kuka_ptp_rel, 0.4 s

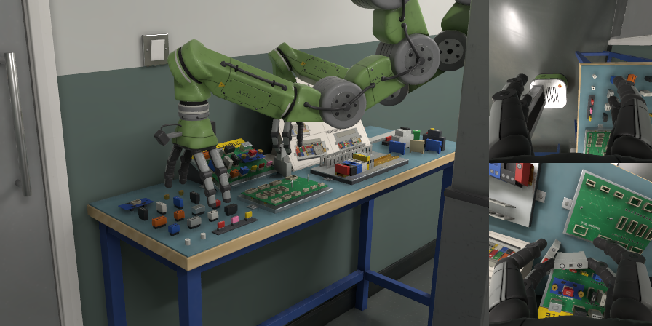R joints -25 12 31 65 122 147 36, 496 -1 112, -7 -2 -100, -34 94 0, 70, tips 18 -43 147, 18 43 147, -18 33 147, -18 -32 146. L joints 58 -24 72 65 120 149 -122, 279 519 163, 0 0 -100, 100 -4 0, 126, tips 18 74 147, 18 -74 147, -18 -74 147, -18 74 147. Torso joints 832. Base. Camera -567 1185 545, 69 -66 -29, -69 -72 -1

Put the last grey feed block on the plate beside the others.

R: PTP_REL {A1 8.73, A2 -20.30, A3 16.59, A4 5.56, A5 -5.22, A6 2.39, A7 -35.31}
R: GRIP(70.9)
L: PTP_REL {A1 0.05, A2 0.30, A3 -0.20, A4 -0.20, A5 0.09, A6 -0.10, A7 0.04}
